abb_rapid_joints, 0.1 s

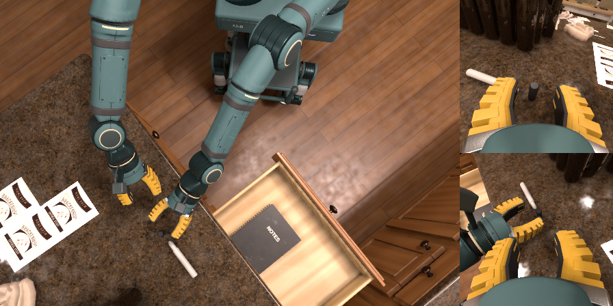R joints 8 35 -9 85 39 27 103, 716 -297 1059, 64 31 -71, 44 -90 1, 47. L joints -40 83 -32 52 160 12 34, 791 -239 979, 81 -46 -36, -50 -87 0, 48. Torso joints 110. Camera 694 -86 1972, -11 -1 -99, -12 99 0
T_ROB_R: MoveAbsJ [8.0,34.8,-9.3,84.9,38.8,27.2,102.9], vmax, fine, tool0;
T_ROB_R: g_MoveTo 47.1;
T_ROB_L: MoveAbsJ [-40.0,83.3,-31.8,51.9,160.1,12.0,33.6], vmax, fine, tool0;
T_ROB_L: g_MoveTo 48.0;
Set_torso [110.1];

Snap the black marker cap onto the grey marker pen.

T_ROB_R: MoveAbsJ [8.0,34.9,-9.3,84.8,38.8,27.2,103.0], vmax, fine, tool0;
T_ROB_R: g_MoveTo 45.7;
T_ROB_L: MoveAbsJ [-38.6,84.8,-30.7,48.7,159.1,10.8,33.7], vmax, fine, tool0;
T_ROB_L: g_MoveTo 40.1;
